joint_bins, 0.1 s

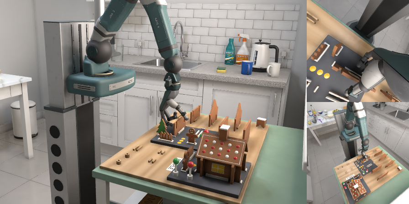R joints -3 26 133 19 -169, 438 2 63, 61 -8 -79, -78 10 -62, 40, tips 11 1 125, 19 74 115, 6 38 84. Torso joints 685. Base. Camera 886 -1111 489, -43 86 -28, 89 45 2

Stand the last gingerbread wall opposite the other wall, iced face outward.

128 121 128 135 128 119 128 129 128 127 129 128 128 129 127 128 128 128 128
